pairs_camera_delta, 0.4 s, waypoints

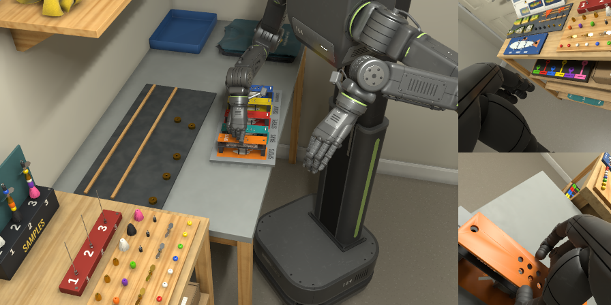R 43 -42 1653, 5 74 67, -12 67 -73, 21, tips 15 15 91, 14 61 92, 5 38 53, -9 36 47, -18 35 42. L 208 4 1120, 2 74 67, 77 -44 46, 81, tips 13 10 103, 18 -89 104, 3 -90 105, -11 -90 102, -24 -88 86. Base. Camera 1963, -2 -74 -67

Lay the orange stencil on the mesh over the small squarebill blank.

R: position x=-1 y=+1 z=-2 rotation rx=-0.6 ry=-0.1 rz=+0.1 grip=-15 thumb thumb_x=+0 thumb_y=+5 thumb_z=-2 index index_x=+1 index_y=-7 index_z=-2 middle middle_x=+0 middle_y=+0 middle_z=+0 ring ring_x=+0 ring_y=+0 ring_z=+0 little little_x=+0 little_y=+0 little_z=+0 | L: position x=+0 y=+0 z=+0 rotation rx=-0.1 ry=+0.0 rz=+0.0 | base forward=+0 left=+0 turn_left=+0.0
